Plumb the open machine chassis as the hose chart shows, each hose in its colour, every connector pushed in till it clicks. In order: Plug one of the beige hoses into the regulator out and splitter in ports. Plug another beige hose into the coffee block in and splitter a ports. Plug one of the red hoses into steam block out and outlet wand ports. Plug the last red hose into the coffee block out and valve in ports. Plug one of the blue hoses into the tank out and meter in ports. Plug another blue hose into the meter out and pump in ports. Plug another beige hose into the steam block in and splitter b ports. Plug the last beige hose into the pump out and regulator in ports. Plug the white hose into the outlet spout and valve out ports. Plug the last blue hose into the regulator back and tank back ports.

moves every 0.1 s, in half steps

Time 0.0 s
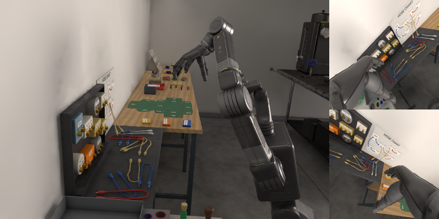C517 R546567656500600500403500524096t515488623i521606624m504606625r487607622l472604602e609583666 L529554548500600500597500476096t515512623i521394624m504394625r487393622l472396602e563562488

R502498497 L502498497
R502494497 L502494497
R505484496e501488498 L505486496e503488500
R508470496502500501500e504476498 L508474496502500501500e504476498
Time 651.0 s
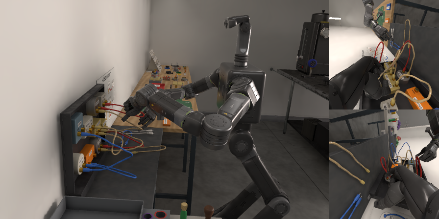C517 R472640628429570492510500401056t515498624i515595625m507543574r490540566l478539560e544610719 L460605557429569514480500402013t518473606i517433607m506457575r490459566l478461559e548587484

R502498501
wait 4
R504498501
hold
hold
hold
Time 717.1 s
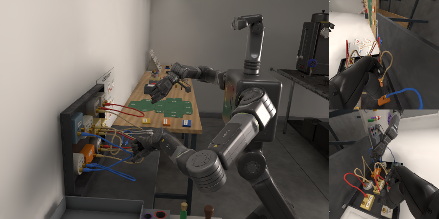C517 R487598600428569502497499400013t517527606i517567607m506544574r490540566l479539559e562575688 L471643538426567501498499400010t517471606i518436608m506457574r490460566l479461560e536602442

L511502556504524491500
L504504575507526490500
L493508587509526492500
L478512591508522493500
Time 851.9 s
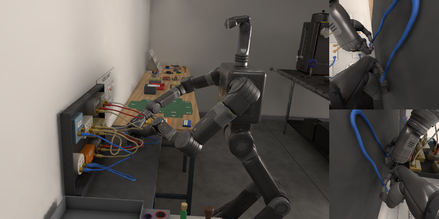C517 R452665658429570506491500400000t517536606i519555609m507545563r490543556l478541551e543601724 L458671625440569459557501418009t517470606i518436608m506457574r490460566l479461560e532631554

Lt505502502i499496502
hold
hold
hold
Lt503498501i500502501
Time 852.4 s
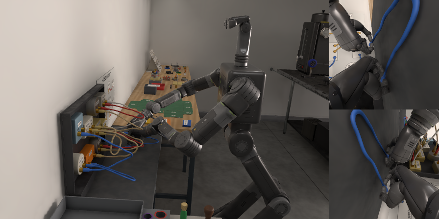C517 R452665658429570506491500400000t517536606i519555609m507545563r490543556l478541551e545605723 L458671626440569459557501418010t517470606i517435608m506457574r490460566l479461560e532631554

Lt501495501i501505500
hold
Lt500497500i501506499
Lt501499500i501506500
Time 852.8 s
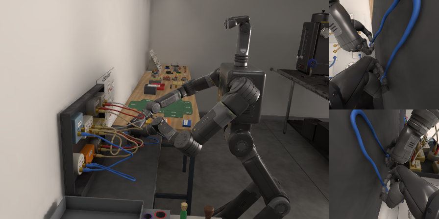C517 R452665658429570506491500400000t517536606i519555609m507545563r490543556l478541551e545605723 L458671626440569460557501418004t517466606i518437608m506457574r490460566l479461560e532631554

Lt501499500
Lt501498500i501506500
hold
Lt501498500i501506500
R501498498 Lt501498500i501506500
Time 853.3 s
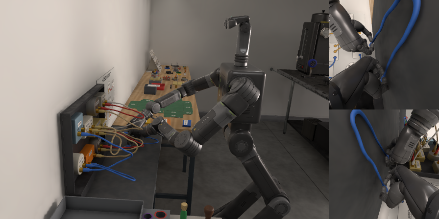C517 R452665658429570506491500400000t517536606i519555609m507545563r490543556l478541551e545605723 L458671626440569460557501418000t517464606i518442608m506457574r490460566l479461560e532631554

hold
Lt500497500i501506500
Lt501499498i501504498
Lt501493495i502509494m500500497r500500498l500499498
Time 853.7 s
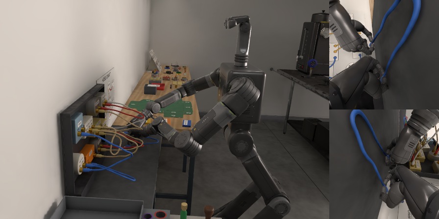C517 R452665658429570506491500400000t517536606i519555609m507545563r490543556l478541551e545605723 L458671626440569460557501418000t517463607i518443608m506457574r490460566l479461560e532631554

Lt502487492i503515491r500500497l501500497
Lt502486492i503515492m500500497r500500497l501500497
R503496500 L505510494m500500497r500500497l501499498
R505482506502494501500 L505492494m500500497r500500497l501500498
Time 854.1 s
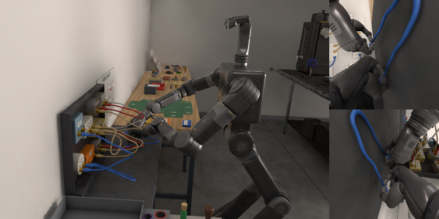C517 R452665659429570506491500400000t517536606i519555609m507545563r490543556l478541551e545605723 L458671626441569460557501418000t518463605i519444608m506457570r490460562l479460556e532631554

R508466516502488501500 L505468496498502499500i503515491m500500497r500500497l500500498
R514448525500482500500 L508438503499508502500t502486492m500500497r500500497l500500498e480480487
R525438531501480498500 L513418512500512500500t501489494i502512493m500500497r500499497l500500498
R531430533500482500500t501508496i502491495 L520412517498516499500t500494497i501508496m500500497r500499497l500499498
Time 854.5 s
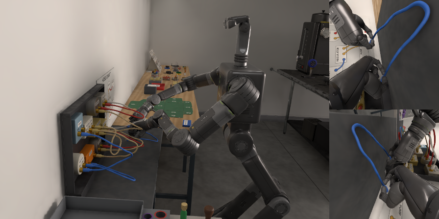C517 R455655664428570498504501400000t517536606i519555609m507545563r490543556l478541551e548597729 L460659628439570463552500415000t518463606i521445608m506457566r490460558l479460553e529628551

R533428529500486500500t501510495i502490494 L525408521498520499500m500500497l500499498
R532426524500490500500t501512494i502488493 L527408517500520500500m500499498r500499498
R531418518500492500500t501511494i502489493 L525406513500518500500t501493497l500499499
R533414512500494500500t501509495i502491494 L526408509500514500500
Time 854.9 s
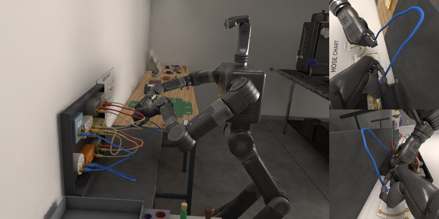C517 R461641669428570493510501401000t518537607i519555609m507545563r490543556l478541551e555591736 L464642631435569470541500409000t517463606i519444609m506456563r490459556l478459551e524622549

R533410509500494500500t501508496i501492495 L527404507500512500500m500499499r499498499
R532410507t501509495i501490494 L526406505500510500500e470460503
R532408501500498500500i501491495 L526408502500510500500
R531408495500498500500t501508496 L525408496498510499500
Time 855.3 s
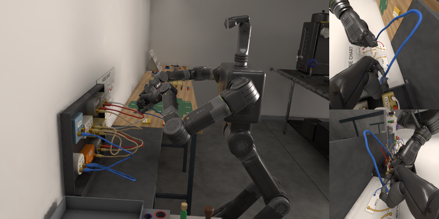C517 R469621670429569491513501401000t517537606i519555609m507545563r490543556l478541551e561583740 L470621633432569476533500406000t517463606i519444609m506455563r490457556l478458551e519615549

R530408490 L526408492498510499500
R530408483500498500500e513468510 L526408485500510500500
R531410475i500492495e504468505 L525412476500510500500
R529414464 L523412465500510500500
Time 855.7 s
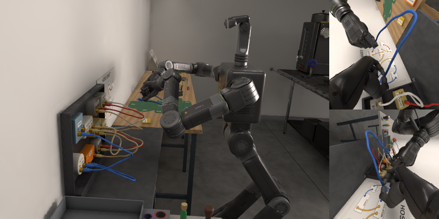C517 R475602667429569490514501401000t518537606i520555609m507545563r490543556l478541551e563577742 L474602630430569481526499403000t517463606i519444609m506455562r490457556l478458551e514607549

R526420455 L522418454500510500500e479448465
R522428439 L518428439500510500500e482442440
R519440427 L515440426501512498500t501492496i502509495e494456431
R513456415 L510456416501512498500t501490495i502510494
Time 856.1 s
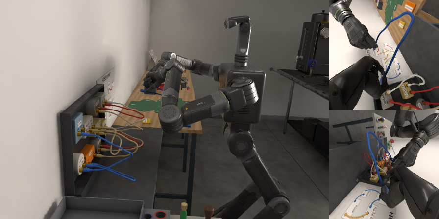C517 R479589654429569490514501401000t518537607i520555609m507545563r490543556l478541551e557573739 L478589617429569487518500402000t517463606i519445609m506455562r490457556l478458551e511597538

R508468409 L507470410500512500500t501489494i502512493
R506482405 L503484405500512500500t501490495i502511494
R503490402e427488451 L501492404500512500500t501491496i501509494
R500498403e428492446 L500496403500510500500t501493497i499508495
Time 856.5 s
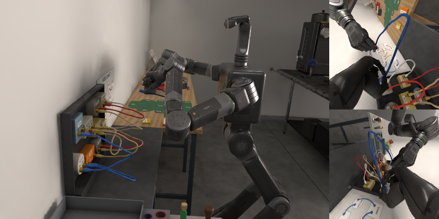C517 R479586635429569491514501401000t518537607i520555609m507545563r490543556l478541551e542571731 L478586599428569493509500400000t517463606i519445609m506455562r490457556l478458551e518597520

R498498402e428492439 L498498402500510500500
R498500402e430496436 L498502402498510499500
R499498404499498502500e437494434 L496502405498510499500
R498502409 L496502408500508500500
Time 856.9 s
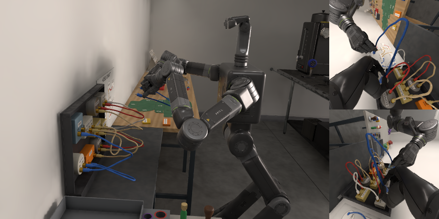C517 R478586617429569490514501401000t518537607i520555609m507545563r490543556l478541551e528570717 L477586581428569497503499400000t517463606i518445609m506455562r490457556l478458551e530598501

R498502416 L496500415500508500500
R498502429 L497502430500506500500
R498500449 L496502448500506500500
R499500474 L500500473
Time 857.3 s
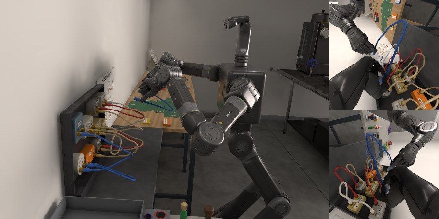C517 R477587602429569490515501401000t518537607i520555609m507545563r490543556l478541551e519569705 L476587566428569501498500400000t517463606i518445609m506455562r490457556l478458551e542597490

R502498494
L502498504
hold
R503498502
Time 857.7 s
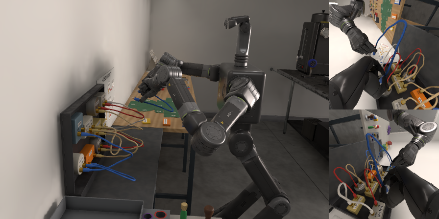C517 R477587601429569490515501401000t518537607i520555609m507545563r490543556l478541551e518569704 L476587565428569502497500400000t517463606i518445609m506455562r490457556l478458551e543597490

hold
hold
R505498504 L505498504
hold
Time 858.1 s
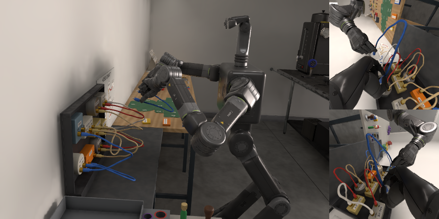C517 R477587601429569490515501401000t518537607i520555609m507545563r490543556l478541551e518569704 L476587565428569502498500400000t517463606i518445609m506455562r490457556l478458551e543597490

hold
hold
hold
B500503500
B500511500
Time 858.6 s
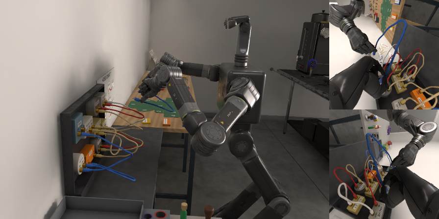C517 R477587601429569490515500401000t518537607i520555609m507545563r490543556l478541551e518569703 L476587565428569501498499400000t517463606i518445609m506455562r490457556l478458551e543597489

B500522501
B500532501
B501541501
B501549501
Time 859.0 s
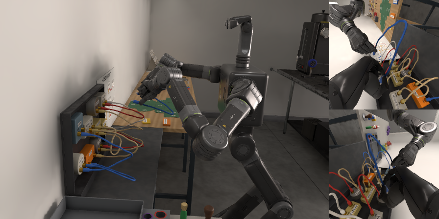C517 R477587588429569489515500401000t518537607i520555609m507545563r490543556l478541551e517569690 L476587552428569501498499400000t517463606i518445609m506455562r490457556l478458551e543597476

B500554501
B500554502
B500553502
B500550501
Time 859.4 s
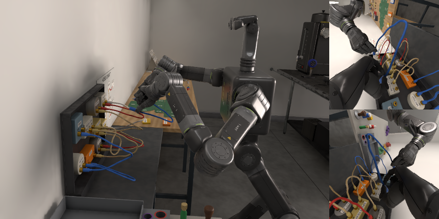C517 R476587562429569489516501401000t518537607i520555609m507545563r490543556l478541551e516569666 L475587526428569501498500400000t517463606i518445609m506455562r490457556l478458551e543597452

B500544501
B501537501
B500527501
B500516500
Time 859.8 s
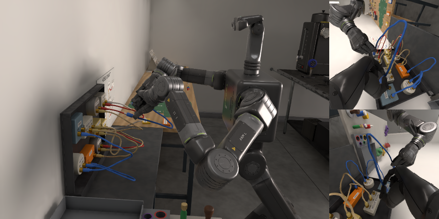C517 R475587545429569489516501401000t518537607i520555609m507545563r490543556l478541551e516569650 L475587509428569501499500400000t517463606i518445609m506455562r490457556l478458551e542597436

R504498508498500499500
hold
hold
hold
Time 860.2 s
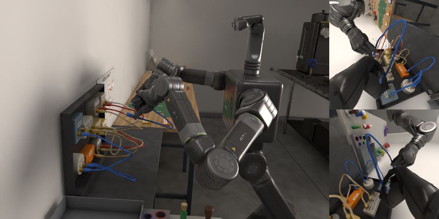C517 R476587546429570489515500401000t518537607i520555609m507545563r490543556l478541551e516570649 L475587510428569501498499400000t517463606i518445609m506455562r490457556l478458551e542597434

hold
hold
hold
L502496504
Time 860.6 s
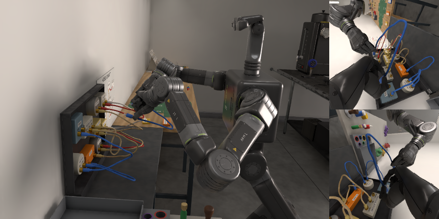C517 R476587544429570489516500401000t518537607i520555609m507545563r490543556l478541551e515569648 L475587508428569501499500400000t517463606i518445609m506455562r490457556l478458551e543597434

hold
hold
hold
R494506488506502499500 L497500490
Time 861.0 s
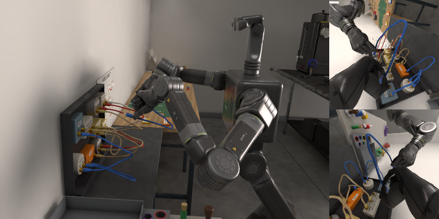C517 R476587544429570489516500401000t518537607i520555609m507545563r490543556l478541551e515569648 L475587509428569501498500400000t517463606i518445609m506455562r490457556l478458551e542597434

R485514476512504497500 L491502481497500500500
R476524462519506494500 L483504470494502501500
R468532456525508493500 L477504463493502500500
R461538456528508493500 L476506462493500500500
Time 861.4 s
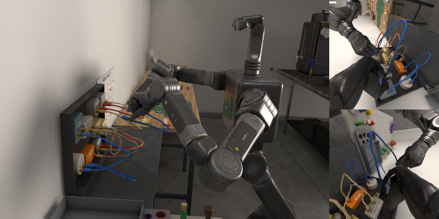C517 R471592538431573501512512401000t518537607i520555609m507545563r490543556l478541551e510567636 L471588503428569499498496400000t517463606i518445609m506455562r490457556l478458551e544596433

R458540459528510493500t501510495i501490494 L475508467493500500500
R456542465528512493500t501511494i501489493 L472510474493500500500
R453544473528512493500t501513493i500488492 L470510480492500501500
R444548481526510492500t501514492i500486490 L466512485493500502500
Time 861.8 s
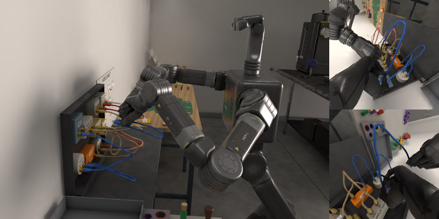C517 R461602531437574521505532405000t518537606i520555609m507545563r490543556l478541551e507564617 L465591496428569496498491400000t517463606i518445609m506455562r490457556l478458551e544596433

R437552488523510492500t502515491i502485489 L462514487494500501500
R432550494518508493500t502516490i501484488 L460512493494500501500
R433544500512506497500 L460512497494500501500
R445530507506504499500i503484489 L467508501494500501500
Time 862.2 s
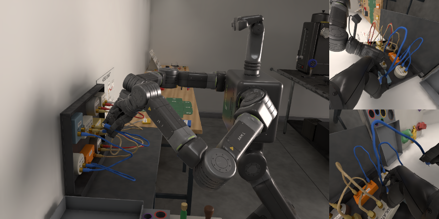C517 R447612529442574535502544410000t517537607i519555609m507545563r490543556l478541551e506567603 L456594494428569493498487401000t517463606i518445609m506455562r490457556l478458551e540597436

R458522509503502500500 L478504503
R480510507 L489500504
R495502504t502512493i502487492
Rt501508496i501491495m500500499
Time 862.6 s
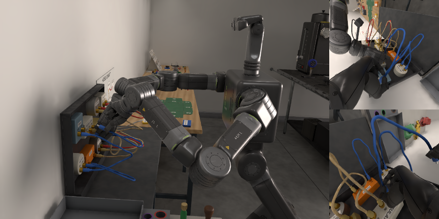C517 R441615530443574537501546411000t517537607i519555609m507545563r490543556l478541551e507569599 L453595494428569492498486401000t517463606i518445609m506455562r490457556l478458551e538597437

hold
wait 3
L502496504
hold
hold
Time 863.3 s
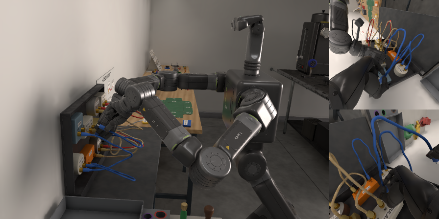C517 R441615530443573537501545411000t517536607i518555609m507545562r490543556l478541551e507569599 L453595494428569492498486401000t517463606i518445609m506455562r490457556l478458551e537597438

hold
R496498505499500504500
R489500504498502509500
R488500503500502507500
R490500503
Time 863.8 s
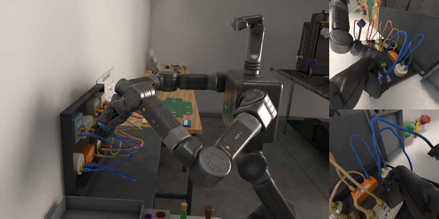C517 R439616530440571537499545411000t517536607i518555609m507545562r490543556l478541551e507570599 L453595494428569492498486401000t517463606i519445609m506455562r490457556l478458551e537597438

R492498501
R492498501
R493496502
R492496504t501510495i502490494m500500501
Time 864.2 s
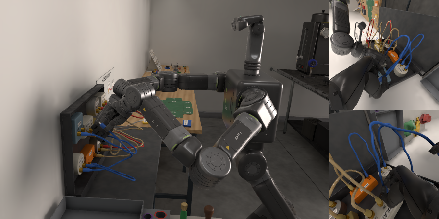C517 R437616530440571537499545411000t518536607i518555609m507545562r490543556l478541551e507570597 L453595494428569492498486401000t518463606i519445609m506455562r490457556l478458551e537597438

Rt501512493i503488492
Rt501514492i503487491
Rt501515491i503485490
Rt502517490i504484489
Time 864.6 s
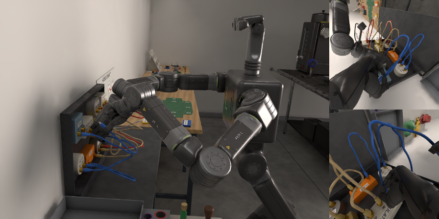C517 R437616530440571537499545411000t518536607i519555609m507545563r490543556l478541551e507570597 L453595494428569492498486401000t518463606i519445609m506455562r490457556l478458551e537597438

Rt502518489i504483488
hold
Rt502521486i505480485
R497494508t502522485i505479484
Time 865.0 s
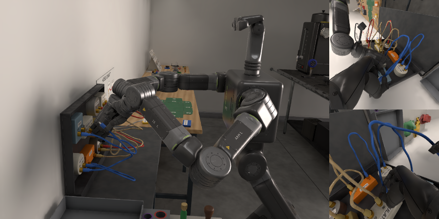C517 R437616530440571537499545411000t519536607i519555609m507545563r490543556l478541551e507570597 L453595494428569492498486401000t518463606i519445609m506455562r490457556l478458551e537597438

R494492508502502501500
R488492509
R483496510
R479496512
